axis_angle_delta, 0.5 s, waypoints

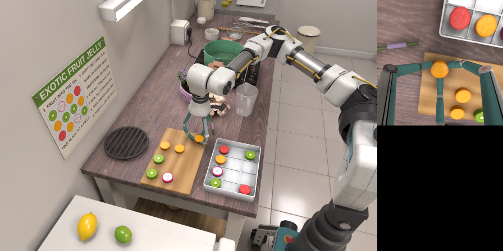R 571 -49 27, 0 0 -100, 21 98 0, 35, tips 0 -25 199, 20 12 199, -20 11 200. Base. Camera 303 640 808, 30 -66 -69, -91 -41 0

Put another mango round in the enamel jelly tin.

position: -5.7 0.1 4.8; rotation: -0.14 -0.10 -0.98 13.4; gripper: 2.0; thumb: 0.0 0.4 -0.1; index: -0.4 -0.2 -0.2; middle: 0.5 -0.3 -0.1
